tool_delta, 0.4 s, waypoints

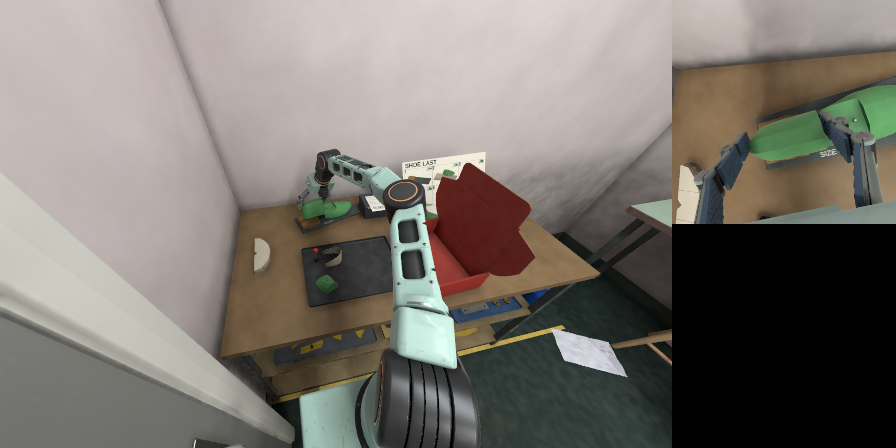R -108 614 794, -31 90 31, 87 14 47, 98. Base. Head -13 43. Camera 1525, 0 68 73, 100 0 0

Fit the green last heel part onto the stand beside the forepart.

R496502508500500500489
